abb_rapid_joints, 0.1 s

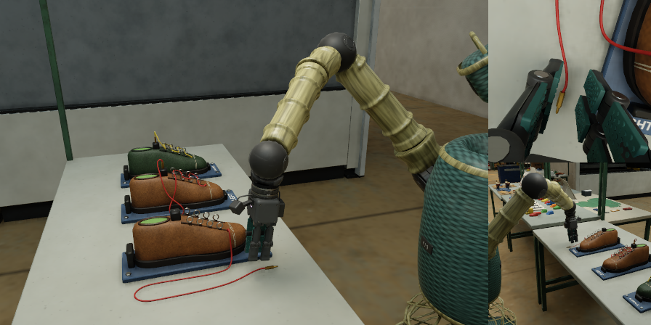R joints 141 8 50 100 -44 -59 53, 686 108 879, 11 1 -99, 16 -99 1, 26. Torso joints 367. Camera 767 969 1426, -6 -94 -35, -100 7 -1
MoveAbsJ [140.8,7.6,49.7,99.6,-44.1,-59.2,53.2], vmax, fine, tool0;
g_MoveTo 25.8;
Set_torso [367.0];

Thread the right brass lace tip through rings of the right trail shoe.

MoveAbsJ [139.9,7.1,49.0,100.8,-45.1,-57.0,54.4], vmax, fine, tool0;
